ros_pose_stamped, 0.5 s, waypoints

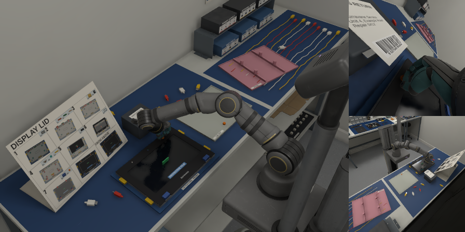R 547 91 29, 1 0 -100, 0 -100 0, 0, tips 15 34 90, 16 43 91, 5 36 63. Base. Camera -203 887 1169, 48 -55 -68, -76 -65 0
pose: {position: {x: 0.5466, y: 0.0911, z: 0.0292}, orientation: {x: -1.000, y: 0.001, z: -0.004, w: 0.001}}
gripper: {position: 0.0000}
thumb: {thumb_x: 0.0147, thumb_y: 0.0339, thumb_z: 0.0902}
index: {index_x: 0.0161, index_y: 0.0428, index_z: 0.0908}
middle: {middle_x: 0.0048, middle_y: 0.0363, middle_z: 0.0626}
base: {forward: 0.0000, left: 0.0000, turn_left: 0.000}

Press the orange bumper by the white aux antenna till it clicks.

pose: {position: {x: 0.5465, y: 0.0909, z: 0.0183}, orientation: {x: -1.000, y: 0.005, z: 0.002, w: -0.002}}
gripper: {position: 0.0004}
thumb: {thumb_x: 0.0156, thumb_y: 0.0380, thumb_z: 0.0877}
index: {index_x: 0.0171, index_y: 0.0369, index_z: 0.0884}
middle: {middle_x: 0.0053, middle_y: 0.0364, middle_z: 0.0575}
base: {forward: 0.0006, left: 0.0004, turn_left: 0.000}
